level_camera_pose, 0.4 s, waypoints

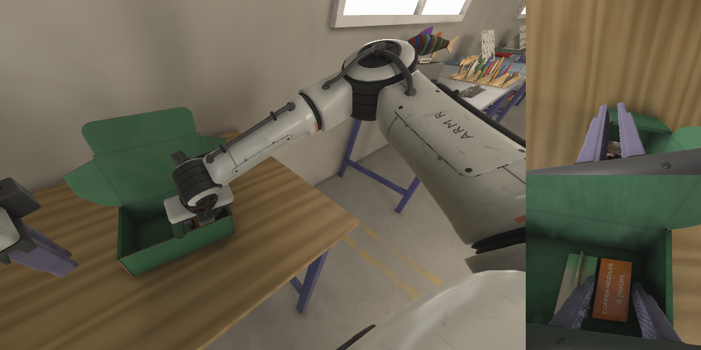R -165 431 352, -24 86 44, 88 0 47, 59. L -320 307 158, -8 98 16, -78 -16 60, 14. Base. Camera 456, 0 63 78, 100 0 0
R459608338476586544588500547059 L420577290492598516422484560014 B500500500

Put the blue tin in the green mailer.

R459592338 L402581296478596519443472577038
